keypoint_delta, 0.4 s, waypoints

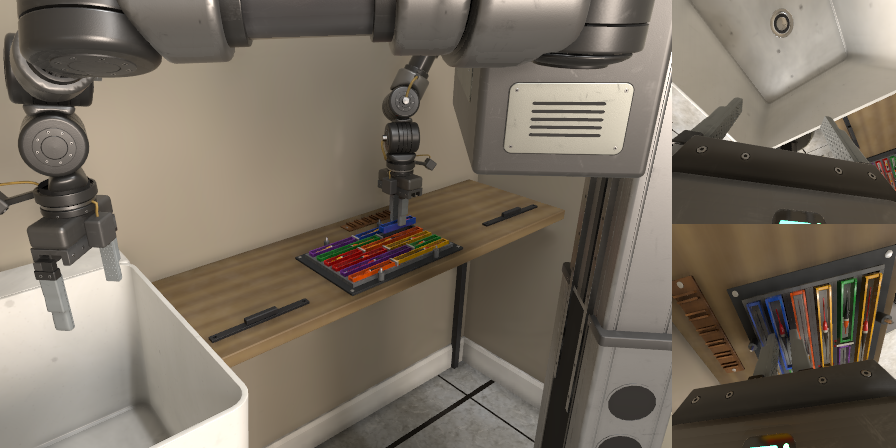R 145 553 1272, -2 100 -2, 61 0 -80, 17. L -329 372 624, 0 100 0, 13 0 99, 110. Base. Camera 597, -1 41 91, 100 2 0

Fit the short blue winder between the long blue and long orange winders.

R500502499504500496496500506 L500500500 B500500500
